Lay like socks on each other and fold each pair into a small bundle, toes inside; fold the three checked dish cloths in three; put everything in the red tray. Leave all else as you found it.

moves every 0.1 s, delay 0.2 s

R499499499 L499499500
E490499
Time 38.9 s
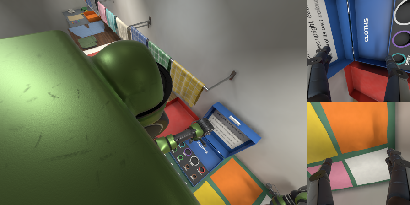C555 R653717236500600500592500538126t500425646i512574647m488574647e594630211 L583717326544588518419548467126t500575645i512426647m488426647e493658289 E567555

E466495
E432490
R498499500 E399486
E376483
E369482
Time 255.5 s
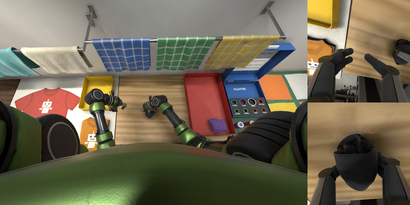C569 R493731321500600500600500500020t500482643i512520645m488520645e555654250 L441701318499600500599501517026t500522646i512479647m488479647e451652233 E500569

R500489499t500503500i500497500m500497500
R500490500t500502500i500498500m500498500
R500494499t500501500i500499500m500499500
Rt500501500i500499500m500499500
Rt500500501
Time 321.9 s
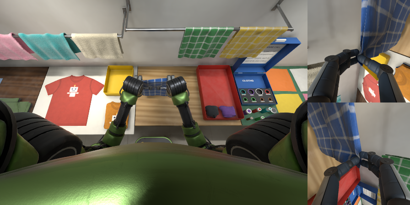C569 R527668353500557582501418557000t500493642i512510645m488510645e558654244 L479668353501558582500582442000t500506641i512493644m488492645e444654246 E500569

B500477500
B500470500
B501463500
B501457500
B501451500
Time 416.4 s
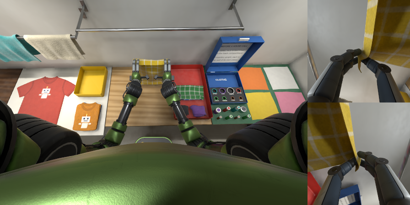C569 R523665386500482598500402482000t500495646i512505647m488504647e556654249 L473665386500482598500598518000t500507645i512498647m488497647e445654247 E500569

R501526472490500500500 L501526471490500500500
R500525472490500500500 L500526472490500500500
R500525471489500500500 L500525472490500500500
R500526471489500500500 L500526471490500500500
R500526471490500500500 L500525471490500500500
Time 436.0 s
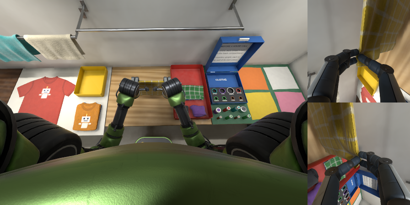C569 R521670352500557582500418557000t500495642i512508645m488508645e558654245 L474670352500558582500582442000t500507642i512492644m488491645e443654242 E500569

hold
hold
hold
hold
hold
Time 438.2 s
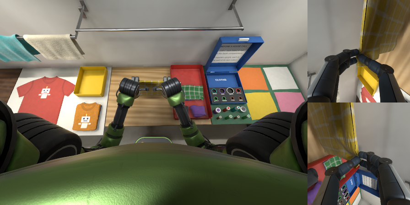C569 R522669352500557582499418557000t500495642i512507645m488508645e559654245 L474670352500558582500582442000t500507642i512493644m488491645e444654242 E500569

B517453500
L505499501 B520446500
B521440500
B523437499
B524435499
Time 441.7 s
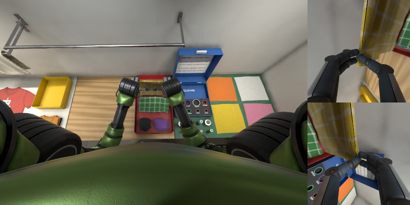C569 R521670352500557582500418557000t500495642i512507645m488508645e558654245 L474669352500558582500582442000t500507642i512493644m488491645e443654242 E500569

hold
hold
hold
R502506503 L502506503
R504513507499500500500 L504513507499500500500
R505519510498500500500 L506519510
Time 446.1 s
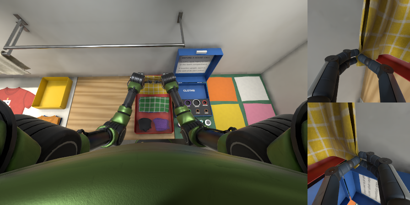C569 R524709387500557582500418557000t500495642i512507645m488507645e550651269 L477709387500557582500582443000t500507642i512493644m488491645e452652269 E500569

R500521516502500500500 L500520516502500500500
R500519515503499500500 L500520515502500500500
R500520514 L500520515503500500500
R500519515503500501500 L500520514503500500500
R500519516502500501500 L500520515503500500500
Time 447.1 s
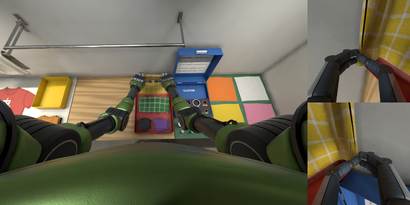C569 R524726400500552586500414552000t500495642i512507645m488507645e545645286 L477726400500551586500586449000t500507642i512493644m488491645e456646285 E500569

L500498498
hold
hold
R500500500 L500500501
R500500500 L500499501
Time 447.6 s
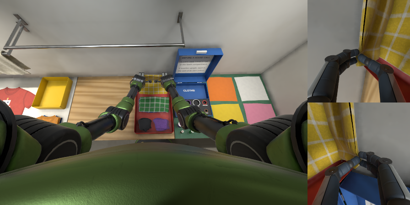C569 R524726401500551586500414551000t500495642i512507645m488507645e545645287 L477726401500552586500586448000t500507642i512493644m488491645e456645286 E500569

hold
hold
L500499499
hold
hold
hold
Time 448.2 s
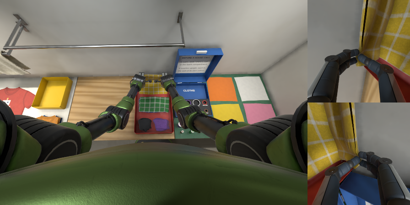C569 R524727401500551586500414551000t500495642i512507645m488507645e545645287 L477727401500552586500586448000t500507642i512493644m488491645e456645287 E500569

R501500494497500500500 L500501494498500500500
R501502488494500500500 L500502488495500500500
R501504484492500500500 L500504483492500500500
R500504482491500499500 L500504482492500500500
R500504483491500499500 L500505482491500500500
R500505483491500499500 L500505482491500500500
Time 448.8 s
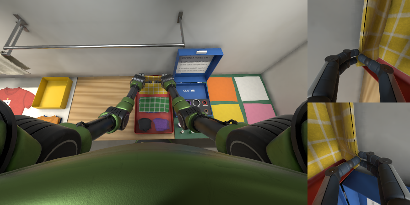C569 R524728398500556583500417556000t500495642i512507645m488507645e546645285 L477728398500556583500583444000t500507642i512493644m488491645e456646285 E500569

R500506482490500500500 L500506482490500500500
R500508480489500500500 L500508480489500500500
R500509478488500500500 L500508479488500500500
R501509478488500500500 L500509478488500500500
R500509478487500500500 L500509478488500500500
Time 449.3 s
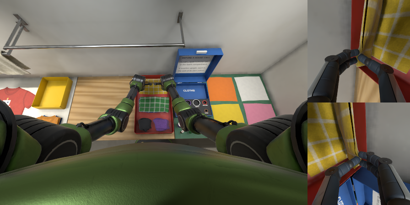C569 R524730390500567574500426567000t500495642i512507645m488507645e546646284 L477731390500567574500574433000t500507642i512493644m488491645e456647284 E500569

R501510479487500500500 L500510478488500500500
R500511480488500500500 L500511480488500500500
R500513481488500500500 L500513482488500500500
R500514483488500500500 L500514483488500500500
R500514484488500500500 L500515483488500500500
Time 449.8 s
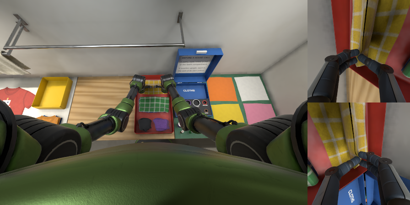C569 R524736381500580560500440580000t500495642i512507645m488507645e546646285 L477736381500579561500561421000t500507642i512493644m488491645e456646284 E500569

R501515484488500500500 L500515483488500500500
R500514484489500500500 L500513485489500500500
R500509488 L500509489492500500500
R500504493496500500500
hold
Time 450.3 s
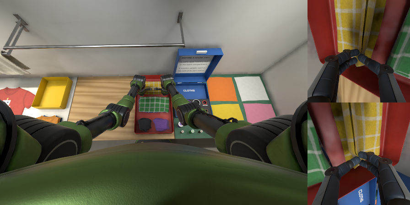C569 R524742374500589545500455589000t500495642i512507645m488507645e544642291 L477743374500589546500546411000t500507642i512493644m488491645e457644290 E500569

hold
hold
hold
hold
R500502499 L500502498
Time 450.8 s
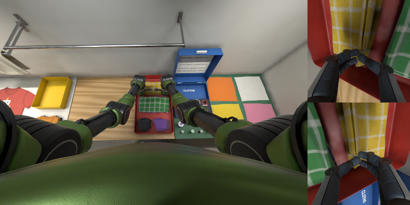C569 R524744372500591542500458591000t500495642i512507645m488507645e544642293 L477744372500590543500543410000t500507642i512493644m488491645e457643292 E500569

R500504498501501500500 L499504496499499500500
R500503497t500507497i500493497m500493497 L499504495m500511496
R500500496t500498501i500501500m500501500 L500501495t500490496i500508497
R500498495501500500500t500491503i500506501m500506501 L500498495501500500500t500494498i500505498m500507497
R500498495t500489504i500508502m500508502 L500497495t500504502i500497501m500499500
R500498495t500489503i500509502m500509502 L500497495t500510503i500491502m500493501
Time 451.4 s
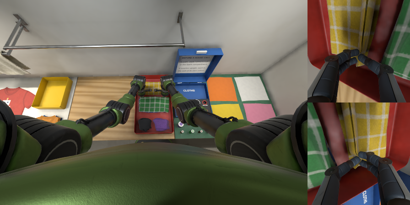C569 R524745372500590543500457590000t500494642i512507645m488508645e544642292 L477745371500591542501542409000t500507642i512493644m488491645e458642292 E500569

R500497496501500500500t500494501i500506501m500506501 L500497496501500500500t500511503i500490502m500493501
R500497496t500495500i500505500m500505500 L500498496t500511502i500490502m500491501
R500497495501500500500 L500497496t500505501i500495501m500495501
R500495493501500500500t500496500i500504500m500503500 L500495493501500500500t500504500i500495500m500495500
R500491490502500500500t500497500i500504500m500503500 L500491490502500500500t500504500i500496500m500496500
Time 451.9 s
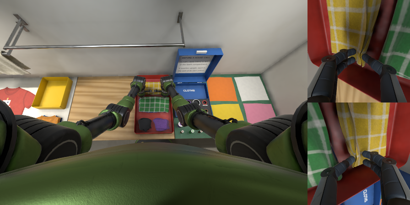C569 R524744370500590544500456590018t500482646i512517647m488517647e544644289 L477744370500590543500543410016t500517645i512484646m488484646e457644289 E500569

R500488489t500497500m500503500 L500489488i500496500
R500488487502500500500t500497500i500503500m500504500 L500487488502500500500t500504500i500496500m500496500
R500488488502500500500t500497500i500503500 L500488488502500500500
R501487488503500500500t500497500i500503500m500504500 L500487488503500500500t500503500i500496500m500496500
R500481490505500500500t500496500i500505500m500504500 L500482489505500500500t500504500i500496500m500496500
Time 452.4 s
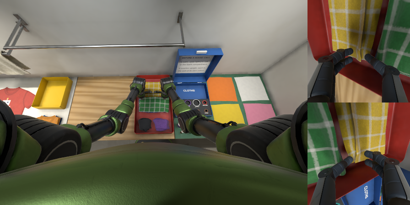C569 R524741367500589546500454589028t500477646i512522647m488522647e546647282 L477741367500589545500545411028t500523646i512478647m488478647e455648281 E500569

R500475490507500500500i500503500 L500475491507500500500i500496500m500496500
R500470491509500500500t500494500i500506500m500506500 L500470491509500500500t500506500i500494500m500494500
R500468490510500500500t500497500i500503500m500503500 L500467490510500500500t500504500i500496500m500496500
R500467490510500500500t500493500i500507500m500507500 L500467490510500500500t500507500i500493500m500493500
R500469491509500500500 L500469491509500500500
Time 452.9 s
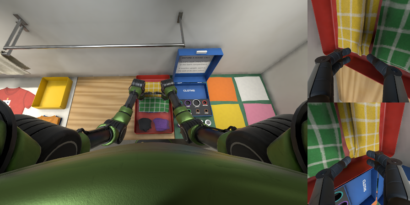C569 R524732363500585552500448585038t500472646i512527647m488527647e549651269 L477732363500586552500552414039t500529646i512472647m488472647e452651269 E500569

R500479494506500500500 L500479495507500500500
hold
R500497500
R500499500501500500500 L500499500
hold
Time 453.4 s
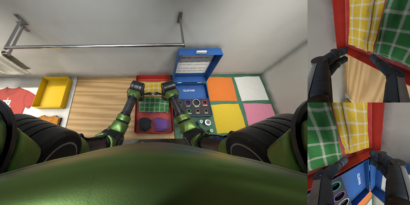C569 R524721361500579561500439579051t500465646i512534647m488534647e552653260 L477721360500579561501561421052t500535646i512466647m488466647e449653259 E500569

hold
hold
hold
L500500498
hold
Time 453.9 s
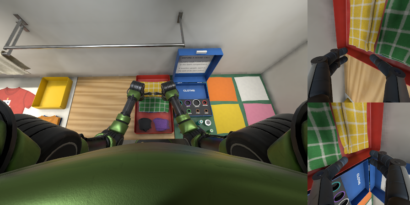C569 R524721360500578562500438578052t500465646i512534647m488534647e552653259 L477721360500579562501562421053t500535646i512466647m488466647e449653259 E500569

hold
R501502499 L500502499
R501509499e500509501 L500508499e500509501
R500518499e500518501 L500517499e501518501
R500524499e500525501 L500524499e500525501
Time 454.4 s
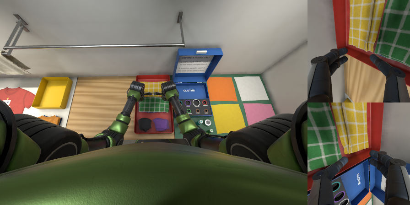C569 R524721361500578562500438578052t500465646i512534647m488534647e552653259 L477722360500579562501562421053t500535646i512466647m488466647e449653259 E500569

R500524499e500526501 L500524499e500526501
R500518499e500521501 L500519499e500521501
R500510499
hold
hold
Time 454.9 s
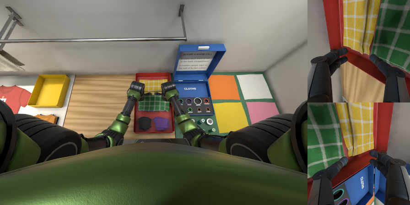C569 R524721360500579562500438579052t500465646i512534647m488534647e552653259 L477722360500579561501561421053t500535646i512466647m488466647e449653258 E500569

hold
hold
hold
R500503504493500500500t500502500i500499500m500499500 L500503505493500501500t500499500i500501500m500501500
R500506508486500500500t500506499i500496499m500496499 L500506509486500500500t500495499i500504500m500504500
R500508513481500500500t500504500i500496500m500496500 L501507514481500500500t500496500i500503500m500503500
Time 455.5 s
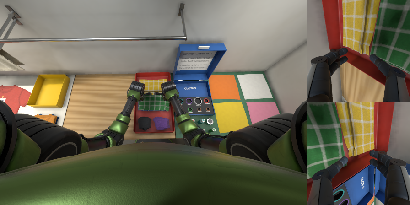C569 R524721361500578562500438578052t500465646i512534647m488534647e552653259 L477721360500579562501562421053t500535646i512466647m488466647e449653259 E500569

R500509514479500500500t500504499 L501509515480500500500t500495500i500505500m500505500
R500509514479500500500t500509498i500492499m500492499 L500508515480500500500t500495500i500505500m500505500
R500508512479500500500t500505500i500495500m500495500 L500508513480501500500t500495500i500505500m500505500
R500508512480500500500t500504501i500495500m500495500 L500507512479501500500t500495500i500505500m500505500
R500507511481499500500t500502501i500496500m500496500 L500507512480500500500t500495500i500505500m500505500
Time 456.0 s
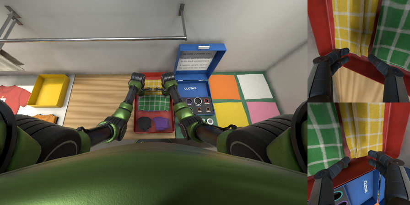C569 R524725365500591540500460591041t500471645i512529646m488529647e548649277 L477725365500591541500541409042t500530645i512470647m488470647e454649276 E500569

R500505508486500500500t500504499 L500504508486500500500t500497499i500502499m500502499
Rt500501500i500498500m500498500 Lt500491497i500507498m500507498
Rt500505498i500497499m500496499 L500500499t500497500i500502500m500502500
Rt500499500i500501500m500501500 Lt500493498i500506499m500506499
Rt500499501i500500501m500500501 Lt500504502i500499501m500499501
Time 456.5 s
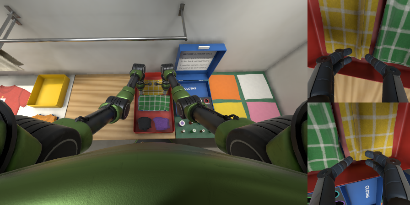C569 R524729368500599517500483599028t500477645i512523646m488523646e543638297 L477729368500599517500517401029t500522644i512477646m488477646e458639297 E500569

Rm500501501
hold
hold
L500500500
hold
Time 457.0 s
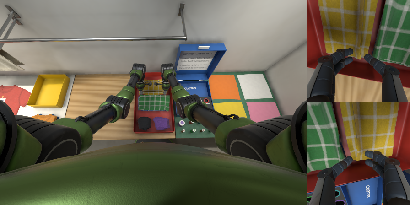C569 R524728369500599517500483599029t500476646i512523647m488523647e543638298 L477728369500599517499517401027t500523645i512478646m488478646e458639298 E500569

L500499499
hold
hold
R500499499
R500499500499500500500 L500499500499500500500
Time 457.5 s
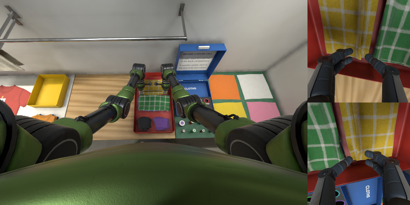C569 R524728369500599517500483599029t500476646i512523647m488523647e543638298 L477729369500599517499517401028t500523646i512478646m488478646e458639298 E500569

R500499501498500500500 L499499501497500500500
R500500502496499500500 L499499502496499500500
R500500503495499500500 L499500502495499500500
R500500502495500500500 L500500501496499500500
L500499500497500499500
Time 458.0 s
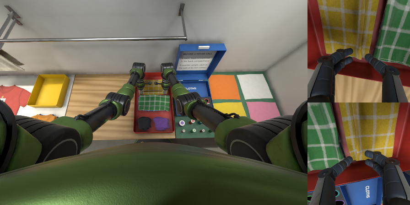C569 R524729369500599514500486599029t500476646i512523647m488523647e543637301 L477729369500599514500514401028t500523646i512478646m488478646e458637301 E500569

hold
hold
hold
hold
L500499499
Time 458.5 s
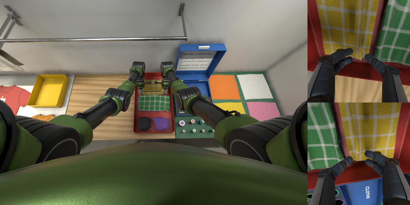C569 R524729370500599510500490599029t500476646i512523647m488523647e542632306 L477729370500599510500510401028t500523646i512478646m488478646e459634305 E500569

hold
R500504499e500503503 L500504499e501502504
R500512499e500511503 L500512498e501511503
R501519498e500518503 L500519498e501518503
R501520499e500520503 L500520499e501520503
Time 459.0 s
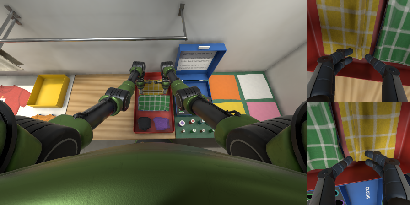C569 R524729370500599511500489599029t500476646i512523647m488523647e542632306 L477729370500599510500510401028t500523646i512478646m488478646e459633305 E500569

R501515499e500515502 L500515499e501515503
R500507499
hold
hold
R500500498
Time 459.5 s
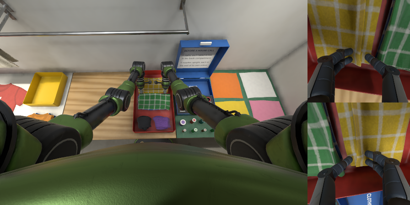C569 R524729370500599510500490599029t500476646i512523647m488523647e542632306 L477729370500599510500510401028t500523646i512478646m488478646e459633305 E500569

L500500499
R500501499 L500501499
R500501498 L500502499
hold
hold
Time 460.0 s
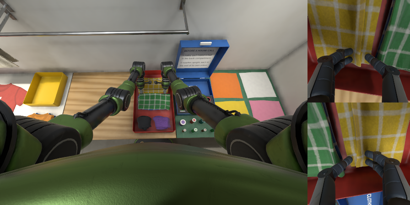C569 R524729370500599511500489599029t500476646i512523647m488523647e542632306 L477729370500599510500510401028t500523646i512478646m488478646e459633306 E500569

hold
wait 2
L500498498
R501498498
hold
hold
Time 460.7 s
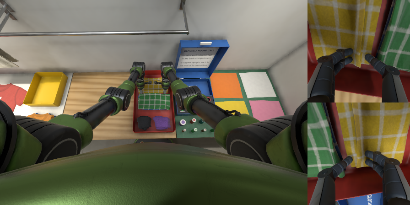C569 R524729370500599510500490599029t500476646i512523647m488523647e542632306 L477730370500599510500510401028t500523646i512478646m488478646e459633306 E500569

R500499498
L499499498
hold
Rm500499500
hold
Rt500503499i500497499m500498499 Lt500497499i500501500m500501500
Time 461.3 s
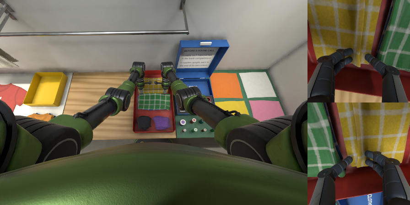C569 R524729369500599510500490599029t500476646i512523647m488523647e542632306 L477729370500599510500510401028t500523646i512478646m488478646e459633305 E500569

Rt500508497i500493498m500495498 Lt500492498i500505499m500505499
Rt500503499i500497499m500498499 Lt500497499i500502500m500502500
Rt500506498i500495499m500495499 Lt500492497i500506498m500506498
Rt500497501i500501501m500502501 Lt500502501i500499501m500499501
Rt500503500i500497500m500498500 Lt500497499i500503499m500503499
Rt500498502i500501501m500500501 Lt500503502i500500501m500500501
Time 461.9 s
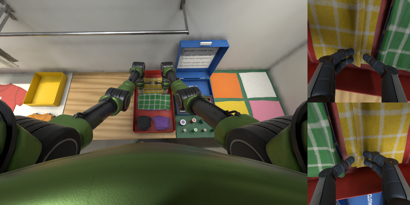C569 R524729369500599510500490599018t500483644i512517646m488518645e542632306 L477729369500599510500510401017t500516643i512482645m488482645e459633305 E500569

Rt500504499i500497499m500497499 Lt500497499i500503499m500503499
Rt500500501i500499501m500499501 Lt500500502i500501501m500501501
Rt500503500i500497500m500498500 Lt500498500i500502500m500502500
Rt500508497i500493498m500494498 Lt500493497i500506498m500506498
Rt500501500i500498500m500499500 Lt500498500i500501500m500501500
Rt500504499i500496499m500496499 Lt500495498i500503499m500503499
Rt500497502i500502501m500502501 Lt500503501i500498501m500498501
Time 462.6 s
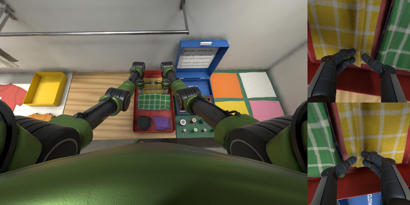C569 R524729369500599510500490599009t500487643i512512645m488514645e542632306 L477729369500599510500510401010t500513643i512486645m488486645e459633305 E500569

Rt500504499i500496499m500497499 Lt500496498i500504499m500504499
Rt500510496i500492497m500492498 Lt500490496i500509497m500509497
Rt500514494i500489496m500489497 Lt500503502i500498501m500498501
Rt500511495i500491497m500491497 Lt500500501i500501500m500501500
Rt500507497i500493498m500494498 Lt500495499i500505499m500505499
Rt500505499i500495499m500496499 Lt500488494i500510496m500510496
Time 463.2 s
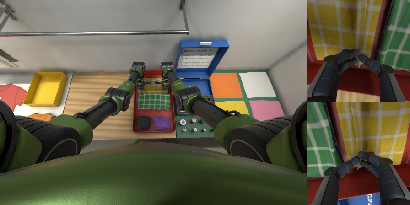C569 R524729369500599510500490599000t500494641i512507644m488508644e542632306 L477729369500599510500510401003t500509643i512490645m488490645e459633305 E500569

Rt500502500i500497500m500498500 Lt500504502i500498502m500498502
Rt500501500i500498500m500499500 Lt500502501i500499501m500499501
Rt500500501i500499500m500500501 Lt500497499i500502499m500503499
Rt500498501i500500501m500501500 Lt500504502i500497501m500497501
Rt500499501
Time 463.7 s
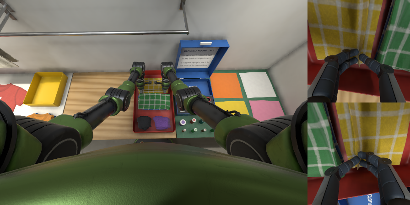C569 R524729369500599510500490599000t500494643i512506645m488508645e542632306 L477729369500599510500510401001t500509643i512491645m488491645e459633305 E500569

Lt500507503m500495502
Rt500499501m500501501 Lt500503501i500498501m500498501
Rt500498501i500501500
Rm500501501
hold
Rt500496501i500505501m500502501
Rt500494501i500506501m500504501 Lt500501500i500498500m500498500
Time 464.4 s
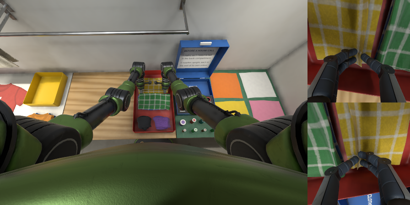C569 R524729369500599510500490599000t500491644i512507646m488510646e542632306 L477729369500599510500510401008t500513645i512488646m488488646e459633305 E500569

hold
Ri500503500 Lt500501500
hold
Rt500498500i500503500m500503500 Lt500503500i500497500m500498500
Rt500498500 Lm500498500
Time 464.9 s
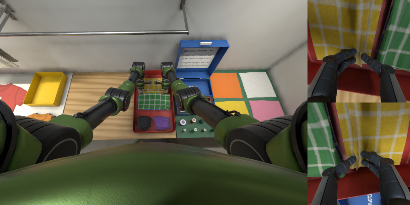C569 R524729369500599510500490599011t500485645i512513647m488513647e542632306 L477729369500599510500510401011t500514645i512486646m488486646e459633305 E500569

Li500498500
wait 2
R500500498 L500500499
L500501499
R500501499 L500501499
R500501499 L500501499
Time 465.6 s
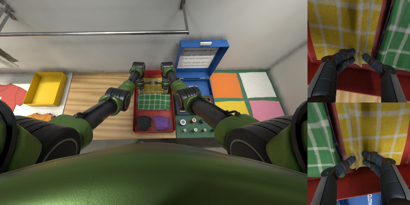C569 R524730369500599510500490599015t500483645i512516647m488516647e542632306 L477730369500599510500510401016t500517645i512484646m488484647e459633305 E500569

hold
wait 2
Rt500502500i500498500m500498500 Lt500499500i500501500m500501500
Rt500505500i500494500m500494500 Lt500495500i500505500m500505500
hold
Rt500505500i500494500m500494500 Lt500495500i500505500m500505500
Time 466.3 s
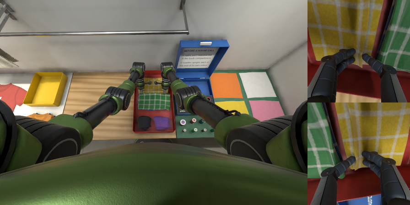C569 R524730369500599510500490599015t500484645i512515647m488516647e542632307 L477730370500599510500510401016t500517645i512484646m488484647e459633306 E500569

Rt500505500i500494500m500494500 Lt500495500i500505500m500505500
Rt500505500i500494500m500494500 Lt500495500i500505500m500505500
Rt500505500i500494500m500494500 Lt500495500i500505500m500505500
Rt500505500i500494499m500493499 Lt500495500i500505500m500506500
Rt500506499i500494499m500493499 Lt500494500i500506500m500506500
